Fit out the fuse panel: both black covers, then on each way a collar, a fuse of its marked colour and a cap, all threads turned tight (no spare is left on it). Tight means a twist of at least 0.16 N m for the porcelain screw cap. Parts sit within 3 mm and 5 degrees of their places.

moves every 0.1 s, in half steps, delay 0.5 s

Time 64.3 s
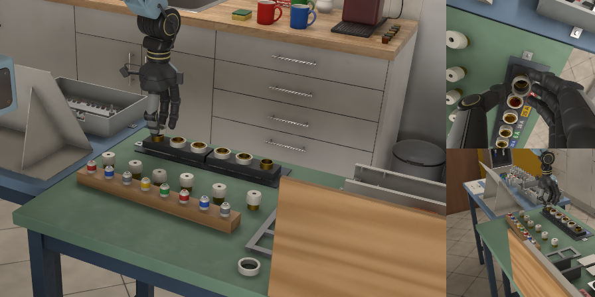C525 R468668636500600501524499597038t500470676i530525677m500532678r470525677e421514572

R500512500
R499510499
R500508500
R500510500
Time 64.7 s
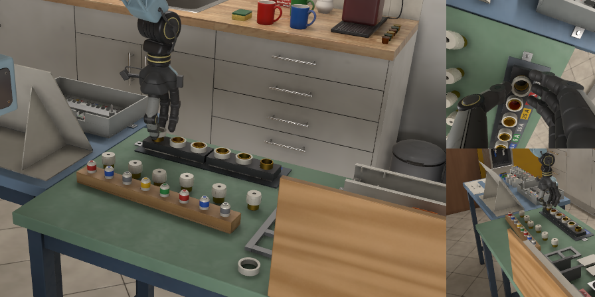C525 R468670636500600501524499597038t500470676i530525677m500532678r470525677e421515572

R500510500
hold
R500500500
hold
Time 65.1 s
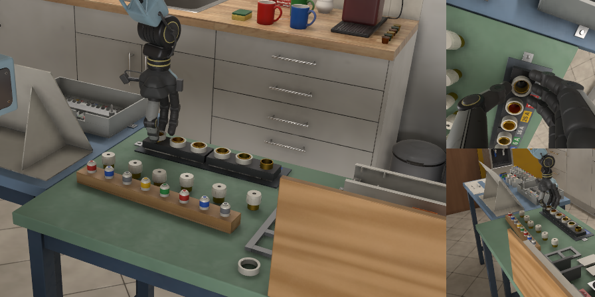C525 R468672636500600501524499597038t500470676i530525677m500532678r470525677e422517573

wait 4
Ri500499500m500492499r500499500
Rt500502500m500497500
Rt500499500i500501500m500501500r500501500
hold
Rt500499500i500502500m500501500r500502500
Rt500499500i500502500m500501500r500502500
Rt500497500i500504500m500503500r500504500
Rt500493499i500509500m500507499r500508500
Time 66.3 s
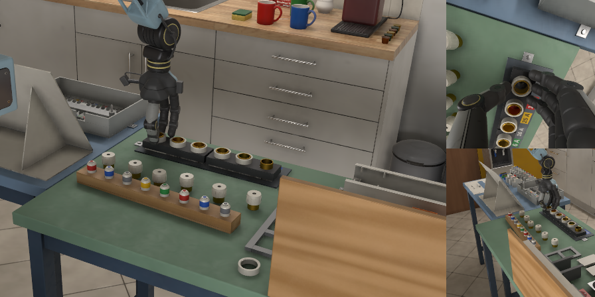C525 R468673636500600501524499597041t500468676i530525677m500533678r470526677e422518573

Rt500492500i500510501m500508500r500509501
Rt500494500m500504500r500508501
Rm500500501
Rt500499500i500502500m500498500
Ri500502500m500498500
hold
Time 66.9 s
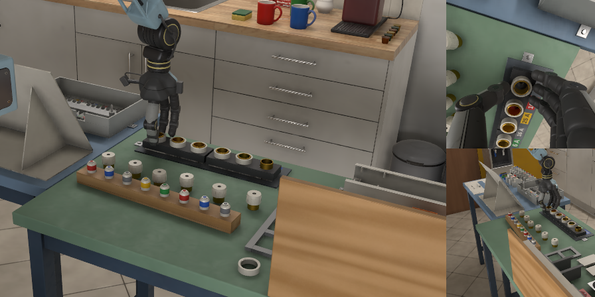C525 R468673637500600501524499597052t500463676i530533678m500539678r470533677e422518573

hold
R500480500
R501460493500498500500
R512448467500490500500
R526456436499480501500
R538472412499470501500
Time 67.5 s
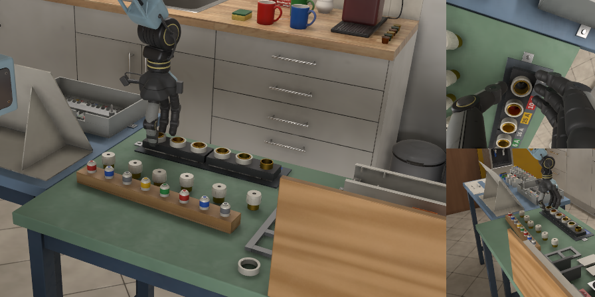C525 R468673636500600501524499597054t500461676i530537678m500538678r470537678e422518573

R544490398499464499500
R544498392499462499500
R542498393499462501500
R544500392499462501500
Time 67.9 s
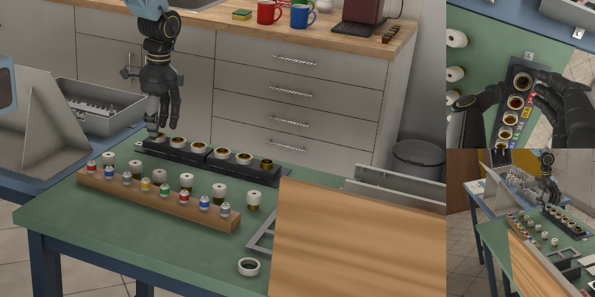C525 R469665632500600501519499598054t500461676i530538678m500538678r470537678e424507569

R545502390499464501500
R544500392497464500500
R544500392499464499500e563474447
R542498393500462500500e564476442
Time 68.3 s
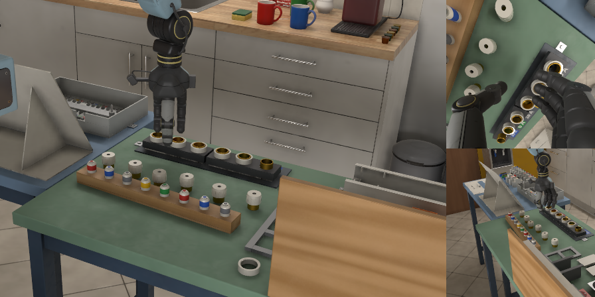C525 R479663608500600501489499599054t500461676i530538678m500538678r470537678e438496560

R544500392499462501500
R544500392499462501500
R545500393500464500500
R544498392500464500500
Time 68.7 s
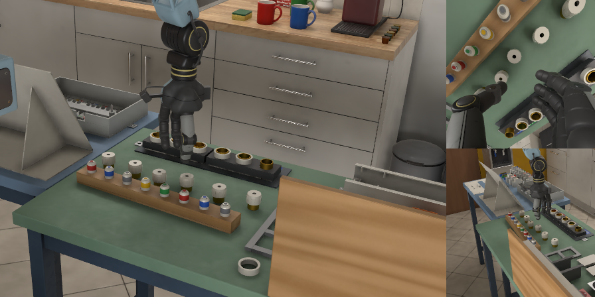C525 R488663586500600500463500593054t500461676i530538678m500538678r470537678e452490548

R544500392497462500500
R542500393497462500500
R542500393500464500500
R544498392500464500500
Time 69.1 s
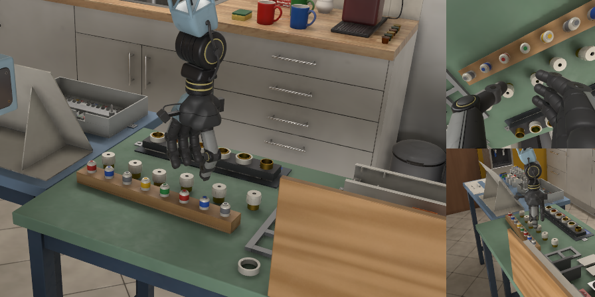C525 R497663563500600500438499579054t500461676i530538678m500538678r470537678e467485534

R542500390500462500500
R542500393500462500500
R542502393500464500500
R541510400500466500500
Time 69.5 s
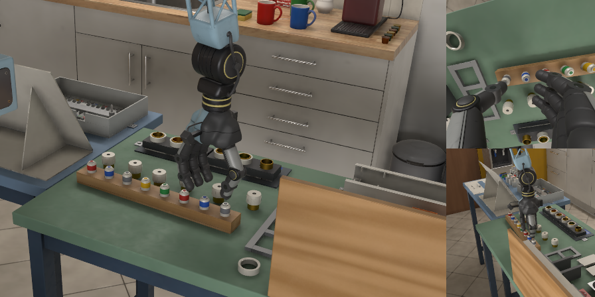C525 R506663541500600500419500559054t500461676i530538678m500538678r470537678e479483517

R537520410500470500500
R526528436499478499500
R515530462499488499500
R504524484500494500500
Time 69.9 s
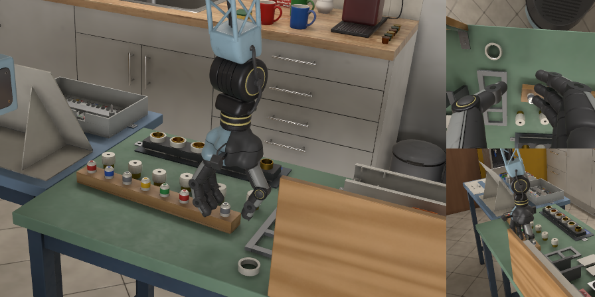C525 R514663521500600500407500537054t500461676i530538678m500538678r470537678e489482498

R501514493
hold
R500500500
hold
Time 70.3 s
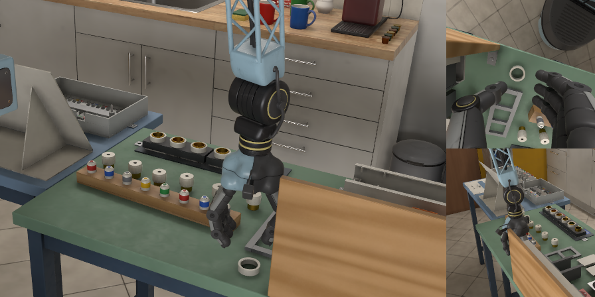C525 R520667504500600500402500519054t500461676i530538678m500538678r470537678e496487486

hold
hold
R501516504
R502532507
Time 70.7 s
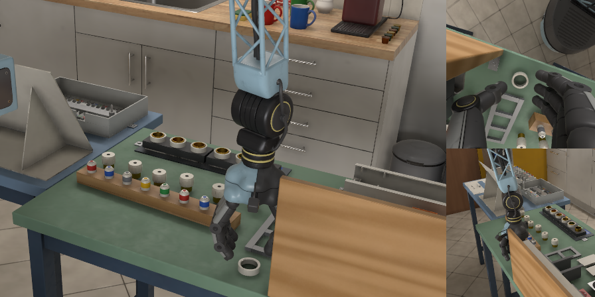C525 R521670503500600500401500517054t500461676i530538678m500538678r470537678e497488485

R503540506
R503534503499500499500
R499528501
R499524501t500502500i500498500m500498500r500498500
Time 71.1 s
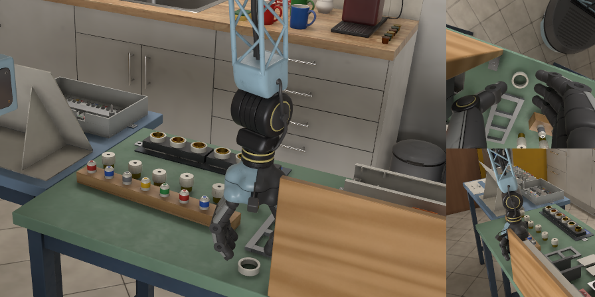C525 R521671503500600500401500517054t500461676i530538678m500538678r470537678e497489486

R500514500t500505500i500495500m500494500r500494500
Rt500508500i500491500m500491500r500491500
Rt500510500i500490500m500489500r500494500
Rt500503500i500498500m500498500r500499500
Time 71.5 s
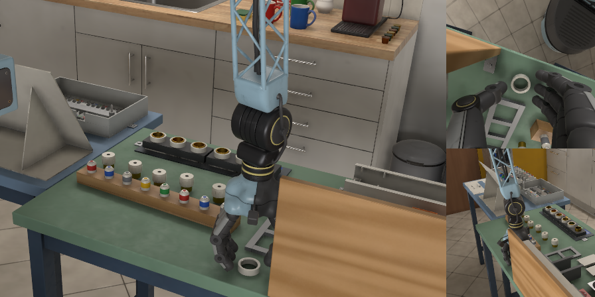C525 R521678504500600500401500517054t500461676i530538678m500538678r470537678e499496489

Rt500505499i500499499m500498499r500498499
Rt500507498i500499499m500496498r500497499
R500498500
R500482500t500507499i500497500m500493499r500497500
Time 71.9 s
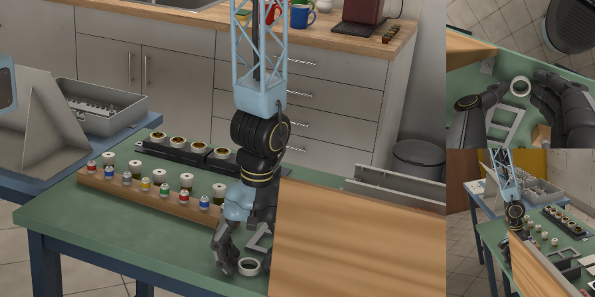C525 R521680504500600500401500517041t500467676i530530678m500531679r470530678e500498490

R500462503500502500500t500506499r500497500
R503438517500510500500i500498500m500492499e476448499
R506424537500522500500t500506499i500498500m500490498r500498500e468438508
R509434568500540500500r500498500e465454533
R514458592501556501500t500507498e467478557
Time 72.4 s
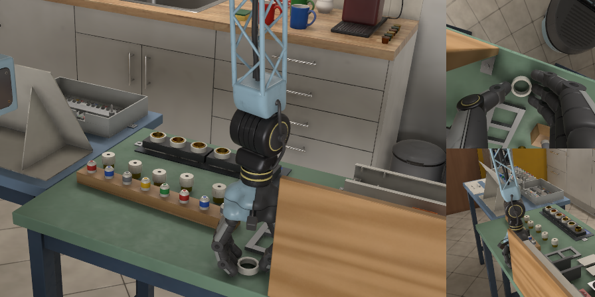C525 R521678504500600500401500517039t500470676i530527677m500533678r470527677e499497490

R517482606500564503500e471504575
R520494611500566500500e472518584
R519500610500568500500e469524587
R517502609500568500500e466528587
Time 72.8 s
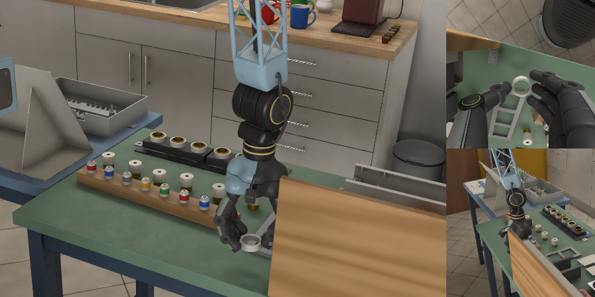C525 R523665511501600500406501533039t500470676i530525677m500532679r470525677e493485492

R519500610500566500500
R519500610500566497500
R519500607500568497500
R519500610501568499500
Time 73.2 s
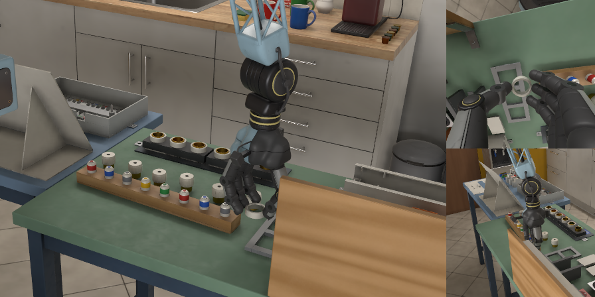C525 R526663534499600500432500573039t500470676i530525677m500532679r470524677e487488509

R519500610501566499500
R520500609501566499500
R517500609500566500500
R517500609500566500500
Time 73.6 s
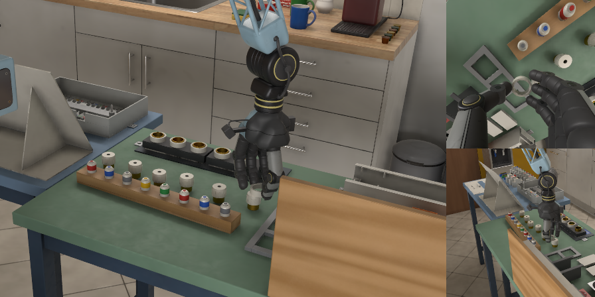C525 R530663557500600499475501597039t500470676i530525677m500532679r470524677e479495527

R517500603501564499500
R516504593501558499500
R511512566501542499500
R508518541501526499500
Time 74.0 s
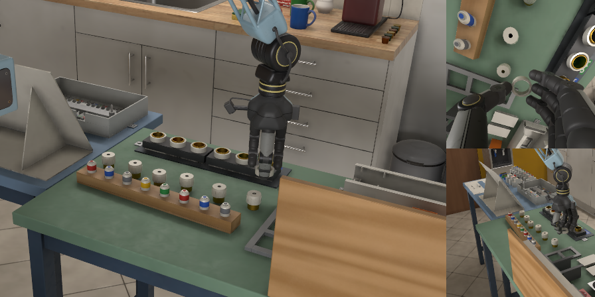C525 R535663583499600499529501596039t500470676i530525677m500532679r470524677e470506542

R505516518501512499500
R502508507501504499500
R500504500
hold
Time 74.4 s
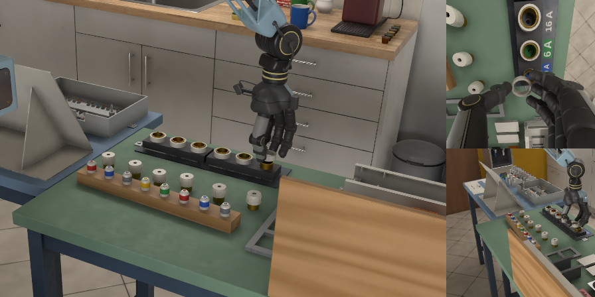C525 R537664599499600499560501580039t500470676i530525677m500532679r470524677e464520551

hold
hold
hold
R500502500
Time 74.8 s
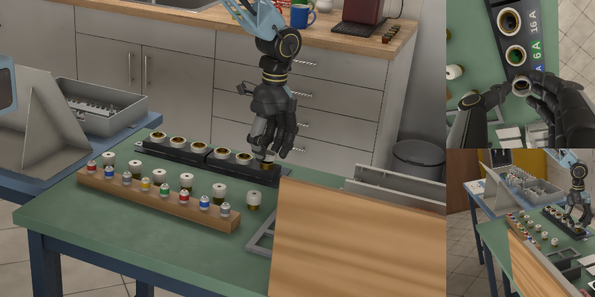C525 R538667601500600499565501576039t500470676i530525677m500532679r470524677e464523552

R500506500501500501500
R499510499
R499510499
R497510500
R499508501
R500510500
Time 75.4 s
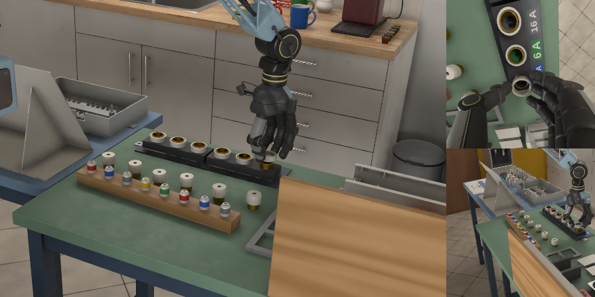C525 R538667601500600500565500576039t500470676i530525677m500532679r470524677e465524552

R500510500
R500510500
R500510500
R500510500
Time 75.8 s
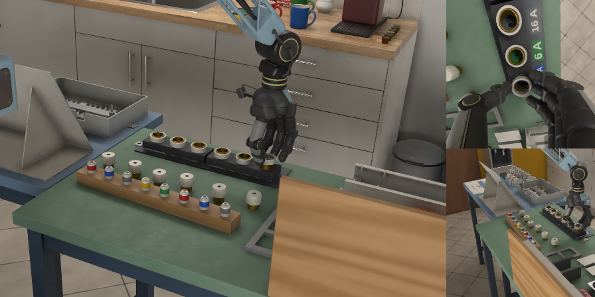C525 R538670601499600500565500576039t500470676i530525677m500532679r470524677e465525552

R500510500
R500508500
hold
R499500499
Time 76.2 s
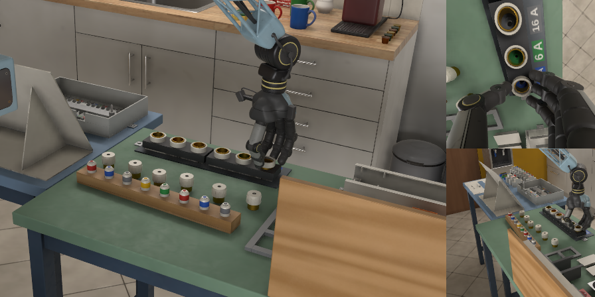C525 R538671601499600500565500576039t500470676i530525677m500532679r470524677e465527552

hold
R500500500
hold
hold
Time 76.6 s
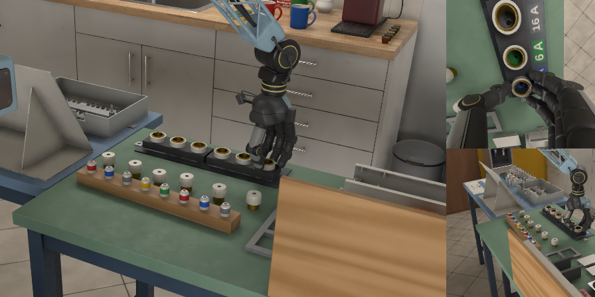C525 R538673602499600500565500576038t500470676i530525677m500532679r470524677e466528552

hold
Rt500504499i500499500m500494499
Rt500501500i500499500m500499500
Rt500499500i500501500m500501500r500501500
Ri500502500
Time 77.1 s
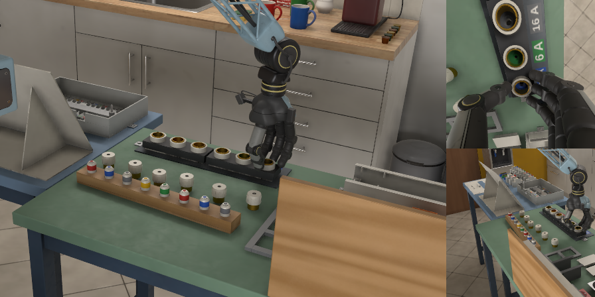C525 R538673602499600500565500576041t500469676i530525677m500534679r470524677e465528552

Rt500499500i500503500m500501500r500502500
Rt500499500m500501500r500502500
Rt500495500i500505500m500505500r500505500
Rt500490499i500510500m500507499r500511500
Rt500492500r500511501
Rt500495500i500507501m500502500
R499498499m500499500
R499486499m500497500
R500470500
R500450500
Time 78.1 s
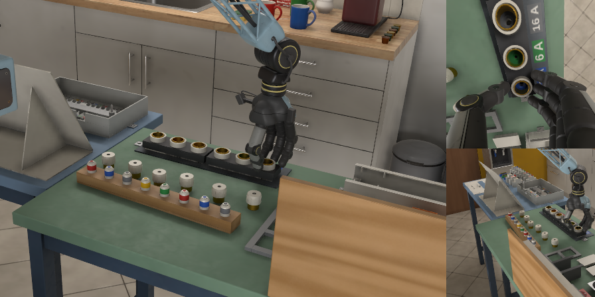C525 R538673602499600500565500576053t500463676i530533677m500539678r470532677e466528552

R500436500
R500438500
R500454500
R501478499
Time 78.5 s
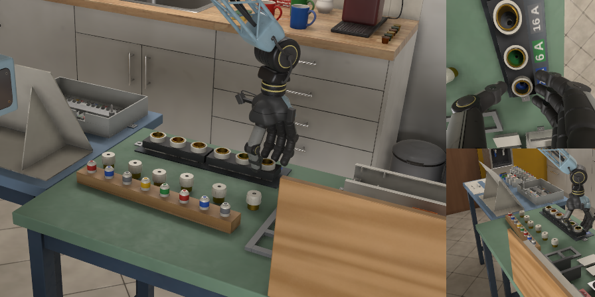C525 R538671601499600500565500576055t500460676i530537678m500539678r470537678e465525552

hold
R500500500
hold
Ri500501500r500501500
